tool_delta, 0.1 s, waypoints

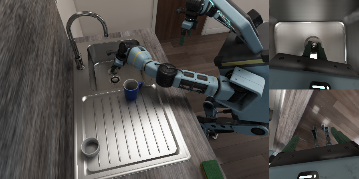R 299 641 897, 0 100 0, 54 0 84, 110. L -151 852 850, -49 87 2, 5 0 100, 19. Camera 1714, 0 78 62, 100 0 0

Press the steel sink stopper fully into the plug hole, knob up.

R500500500500500500500 L467512524504499492481
